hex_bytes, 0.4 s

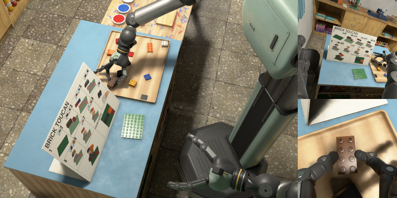R -153 1347 963, -33 78 -54, -88 -4 48, 25, tips 0 -24 144, 23 94 136, 0 19 146, -23 95 136. L 116 900 354, -88 25 41, 35 -26 90, 126, tips 0 76 145, 23 -74 147, 0 -74 147, -23 -74 147. Base. Camera 2166, 2 85 53, 100 -2 0

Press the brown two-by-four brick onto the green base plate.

8F08106CD800800800EA48008008008007C68238008008008007B8824800800800800800800000800800800800800800800800800800800800800800800
